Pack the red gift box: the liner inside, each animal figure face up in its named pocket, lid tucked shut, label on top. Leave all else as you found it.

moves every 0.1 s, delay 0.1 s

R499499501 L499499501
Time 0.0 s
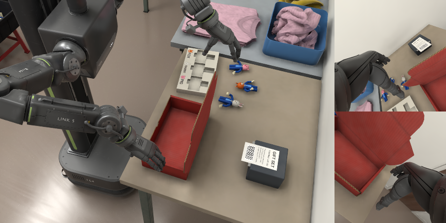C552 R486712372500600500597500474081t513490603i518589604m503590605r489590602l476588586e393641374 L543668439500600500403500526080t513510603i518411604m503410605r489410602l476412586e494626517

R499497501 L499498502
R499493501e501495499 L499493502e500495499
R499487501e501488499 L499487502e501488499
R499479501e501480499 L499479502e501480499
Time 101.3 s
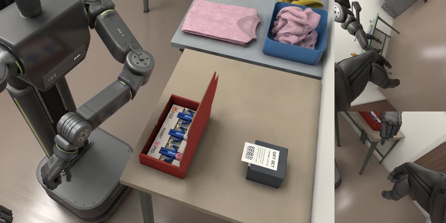C552 R385718327496600506600504494034t513516604i518562605m503562605r489563602l477564591e315634365 L422715352513597478587500549023t519483605i512431605m505464565r492466556l482468550e478676434

Lt533449469i508458481m498422528r494440541l490469536
Lt504446462i508472482m499421501r491416515l488438522
Li506487489m502451484r497435491l486436499
Lt487483488i503493493l490461485
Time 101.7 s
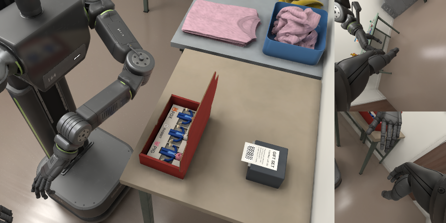C552 R385718327496600506600504494034t513516604i518562605m503562605r489563602l477564591e315634365 L422715352513597478587500549026t559423569i521385587m502385598r484398597l473422587e478676434

Lt492495498m501492492r501491493
Lm501494494r500494494l499496496
Rt510505500i500508500m500503501r500501500 Lm500496496
Rt533521495i501523498m500518503r500509501l499503500 Lr500498497
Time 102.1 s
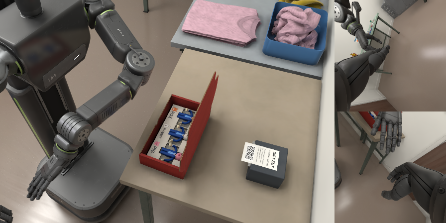C552 R385718327496600506600504494034t513516604i518563605m503563606r489563602l477564591e315634365 L422715352513597478587500549025t548414563i522380582m504371586r485380584l467397572e478676434

Rt543538482i503542489m500536499r498527500l496511498 Lt499499499r500498497
Rt532551468i504546479m500550488r497543491l493524492
Rt502553462i503529483m500545480r497543483l492530485
Ri502513490m500525484l494522487
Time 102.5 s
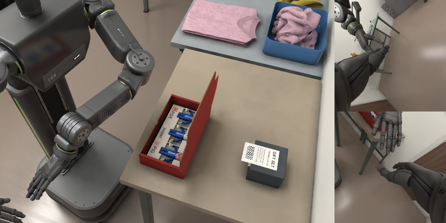C552 R385718327496600506600504494036t561561582i521611591m503609601r487599599l472583587e315634365 L422715352513597478587500549024t546413562i522380581m503371586r486381585l467397572e478676434

Rt488516488i501506494m500510491
Rt493505497i501504495m500506494r499506494l498506494
R501499502t497502499r499505495l499505495 L501499502
R508498503502502499500i500499500 L511496508
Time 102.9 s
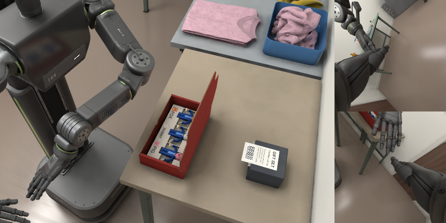C552 R385718327496600506600504494024t548587562i522618584m503628587r485619585l467601574e315634365 L422715352513597478587500549024t546412562i522380581m503371586r486381585l467397572e478676434

R516497504504504499500t499500500i500502497 L524491516500499501500e522493515
R525496506506506498500r500501498 L540486525500498502500e536486527
R531495507508507498500 L552482532499497503500e543485537
R536494508509509498500l500500499 L558479536499496504500
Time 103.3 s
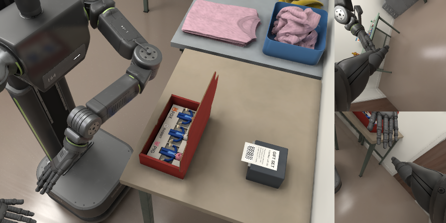C552 R390717328498599511599503489024t546587562i522618585m503629585r485621583l467603572e317634362 L431713357512597478586501550024t546412562i523380581m503371586r486381585l467397572e484674439

R539493508510510498500r500501499 L560477538500495505500
R541493509511511497500t500501500r500502498l500500499 L561475538500494506500
R543493509511511497500 L560474538500493507500
R543494510511511497500r500502498 L560473538499491508500
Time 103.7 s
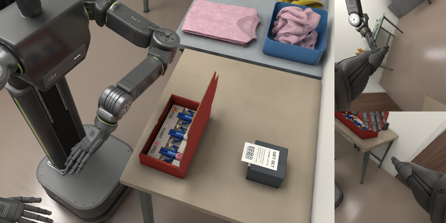C552 R403715331502597523598503478024t547587562i522618585m503629585r485622582l467603571e322635356 L451705369507597477583507555024t546412562i523380581m503371586r486381585l467397572e498671455

R543494510511511497500l500500501 L560473538499490509500
R543494510511511496500i500499500 L560472539499489511500
R543493509511511496500i500502497 L560472539499487512500
R543493509511511496500 L560472539499486513500
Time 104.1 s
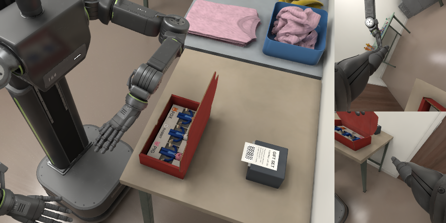C552 R418713334509593535594504467023t546588562i522617586m503629585r485622581l466603572e328638348 L470696382499597476575517564024t546412562i523380581m503371586r486381585l467397572e507671474

R543493509511511497500 L560473540499485514500
R543494510511511497500 L560473540498483516500
R542494510511511497500 L560474540498482517500
R542494510511511497500 L560477540497480519500
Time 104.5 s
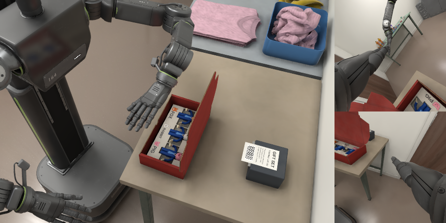C552 R433711337516588545590506456023t546588562i522618585m503629585r485622581l467603572e335645342 L490687394487595473558529576024t546412562i523380581m503371586r486381585l467397572e509671492

R542493509511511497500 L561479541497479520500
R543493509511511497500 L561483541497477522500
R543493509511512497500 L561486540497475523500
R543494510511512497500 L558492538497474524500
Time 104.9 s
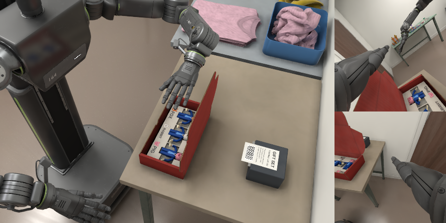C552 R447709341525581554584510446023t546588562i522618585m503629585r485622581l467603572e342656337 L510680407473590465530543585024t546412562i523380581m503371586r486381585l467397572e508671508

R542494510511511496500 L555496535497474525500
R542494510511511496500 L551502532497474525500
R542494510511511497500 L547506529496474525500
R542494509511511497500 L543510527496474525500
